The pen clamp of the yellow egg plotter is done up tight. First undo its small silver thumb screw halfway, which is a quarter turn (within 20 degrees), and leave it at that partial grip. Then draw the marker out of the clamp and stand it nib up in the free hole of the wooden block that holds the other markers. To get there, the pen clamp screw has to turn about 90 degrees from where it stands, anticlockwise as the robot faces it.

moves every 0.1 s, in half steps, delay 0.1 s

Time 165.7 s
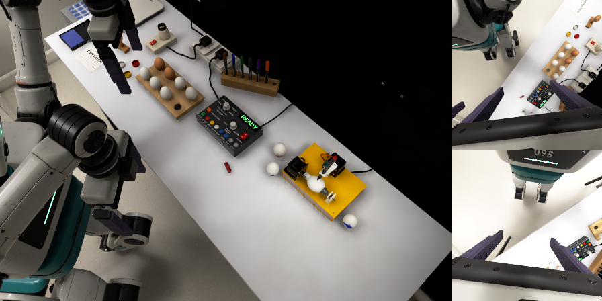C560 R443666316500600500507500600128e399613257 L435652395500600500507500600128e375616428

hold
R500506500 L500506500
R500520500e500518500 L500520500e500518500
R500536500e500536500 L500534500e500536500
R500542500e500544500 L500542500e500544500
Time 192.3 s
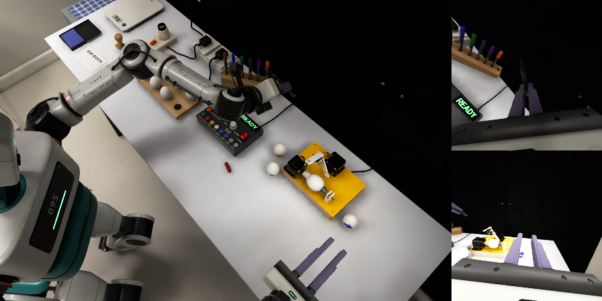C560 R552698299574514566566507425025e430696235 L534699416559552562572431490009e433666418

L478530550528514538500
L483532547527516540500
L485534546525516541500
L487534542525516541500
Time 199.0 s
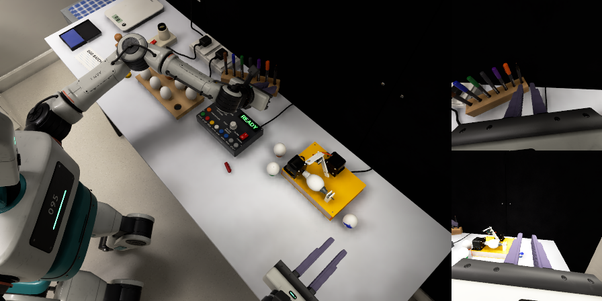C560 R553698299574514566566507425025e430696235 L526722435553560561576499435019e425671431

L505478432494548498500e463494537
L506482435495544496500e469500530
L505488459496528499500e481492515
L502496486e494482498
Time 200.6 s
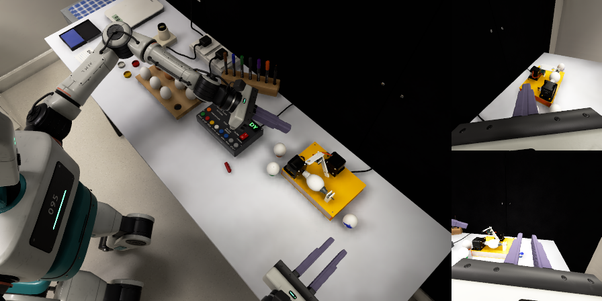C560 R553698299574514566566507425025e430696235 L536713385585544473473494404000e415672442

L529508455498534479500e537458449
L527508467499522483500
L524516472500512494500
L523516480499504497500
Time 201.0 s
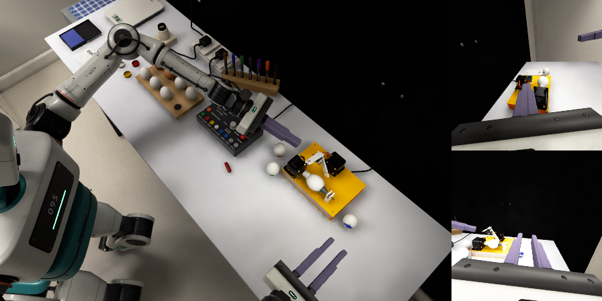C560 R553698299574514566566507425025e430696235 L542715375582532452449500414000e422666433

L517512487e516522490
L510508495e507516498
Le502506501
hold
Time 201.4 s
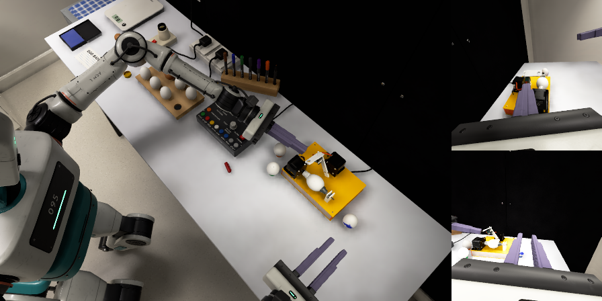C560 R553698299574514566566507425025e430696235 L546718372581531450448500415000e426669430

hold
hold
L509504497
L520508492502502501500e518502476
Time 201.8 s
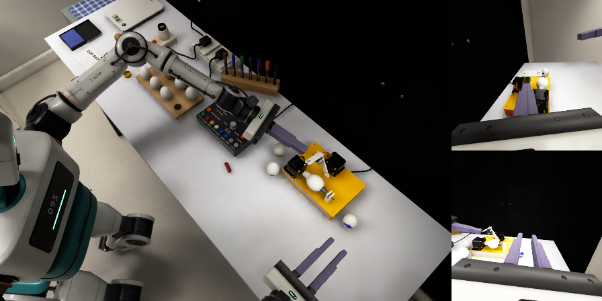C560 R552698299574514566566507425025e430696235 L546718372581531450448500415000e426669430

L521506486
L518502485
L513498485
L510496488
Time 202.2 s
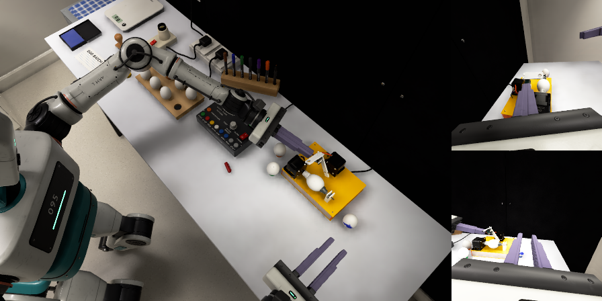C560 R553698299574514566566507425025e430696235 L550719369581531450447500415000e430669425

hold
L504500495
hold
hold
L506498494e503508499
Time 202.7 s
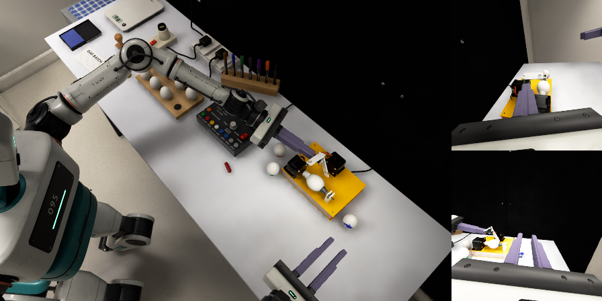C560 R552698299574514566566507425025e430696235 L551718368581531450447501415000e430669423

L509494490
L510490488
L511488487
L511488487
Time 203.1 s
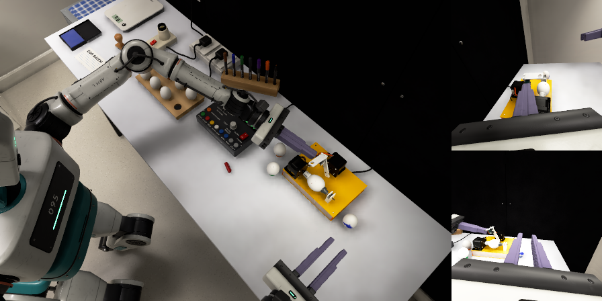C560 R552698299574514566566507425025e430696235 L552717367581532450447500415000e431669422

L508490488
L507494490
L504496493
hold
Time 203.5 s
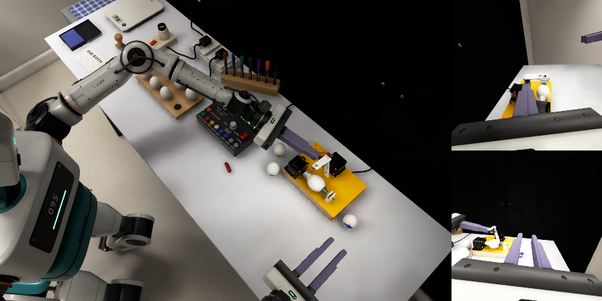C560 R552698299574514566566507425025e430696235 L553716365581532450447501415000e432668420

hold
L504496493
L508494488
L511492487e504504493
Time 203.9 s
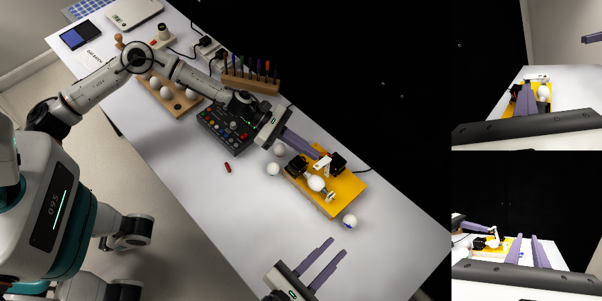C560 R552698299574514566566507425025e430696235 L554715365581532450447500415000e432668420

L509494486e506506494
L508496488
L508496488
L507498490
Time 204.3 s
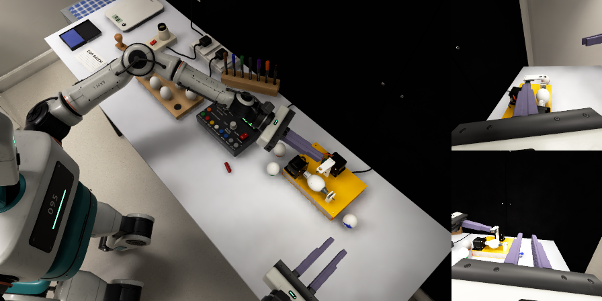C560 R552698299574514566566507425025e430696235 L555714363581532450447501415000e433668418

L502498494
L487494506
L470484516
L454472527
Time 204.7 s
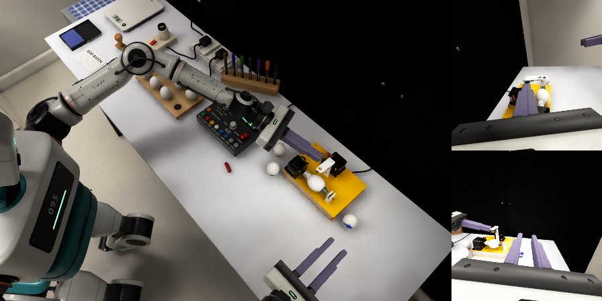C560 R553698299574514566566507425025e430696235 L554713363581531450447501415000e433667419

L445466533500500500530
L443462534
L445458533
L455458530
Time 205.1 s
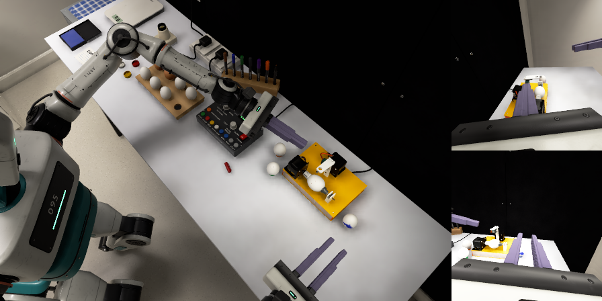C560 R553698299574514566566507425025e430696235 L542705370581531450447501415000e423662430

L464464522
L474472517
L482478511
L492490506
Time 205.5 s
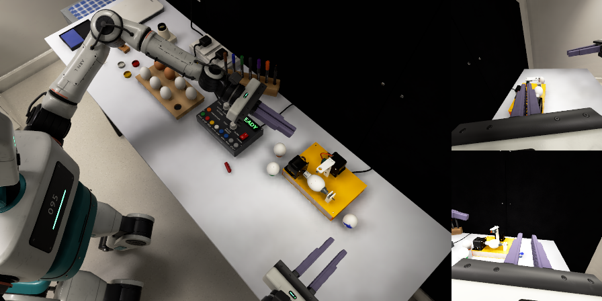C560 R552698299574514566566507425025e430696235 L535697375581531450447501415014e414655435

hold
L500500500
hold
hold
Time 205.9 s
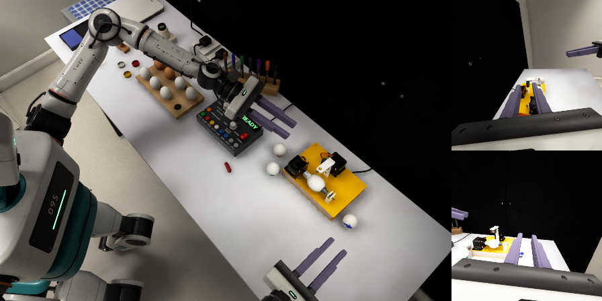C560 R553698299574514566566507425025e430696235 L534697375581531450447501415030e412654436

hold
hold
hold
hold
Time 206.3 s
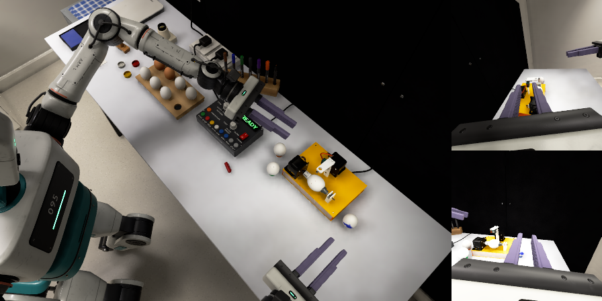C560 R553698299574514566566507425025e430696235 L534697376581531450447501415030e412654436

hold
hold
hold
hold
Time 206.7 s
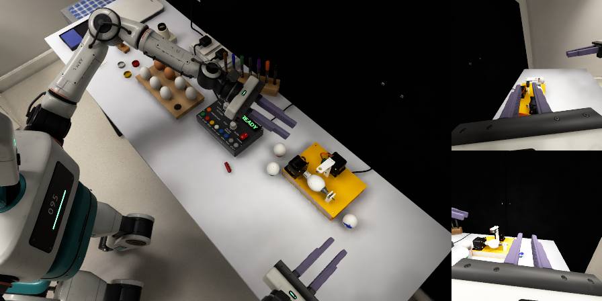C560 R553698299574514566566507425025e430696235 L534697375581531450447501415030e412654436

done
